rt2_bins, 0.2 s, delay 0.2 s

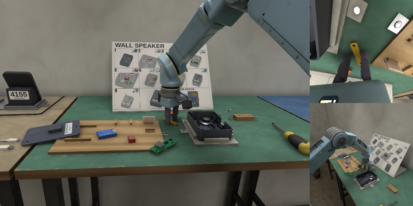R 669 -18 815, 0 -1 -100, -38 93 0, 26. Base. Camera 79 264 1091, 89 -34 -31, -35 -94 3

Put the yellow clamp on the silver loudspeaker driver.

0 128 128 128 128 128 128 255 128 128 128
